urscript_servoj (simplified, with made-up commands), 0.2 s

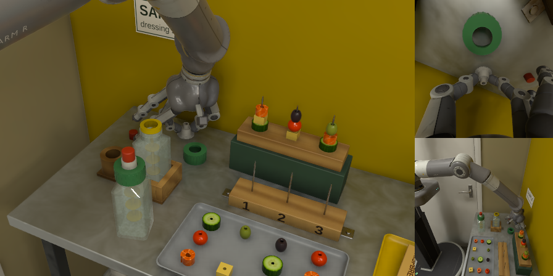R joints 8 75 17 60 -10 40 -145, 816 89 893, 22 27 -94, -66 75 6, 18, tips 0 -23 175, 30 113 166, 0 19 177, -30 111 167. Torso joints 937. Base. Camera 58 -377 1500, 71 38 -59, 49 -87 2
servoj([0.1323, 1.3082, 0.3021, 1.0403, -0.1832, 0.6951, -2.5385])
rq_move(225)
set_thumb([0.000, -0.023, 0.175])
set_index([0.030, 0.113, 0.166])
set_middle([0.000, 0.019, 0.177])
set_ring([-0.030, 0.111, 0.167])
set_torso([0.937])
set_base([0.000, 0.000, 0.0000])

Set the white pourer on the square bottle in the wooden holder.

servoj([0.1179, 1.2572, 0.2692, 1.0810, -0.1342, 0.6946, -2.5373])
rq_move(249)
set_thumb([0.000, -0.007, 0.169])
set_index([0.030, 0.105, 0.171])
set_middle([0.000, -0.004, 0.167])
set_ring([-0.030, 0.103, 0.172])
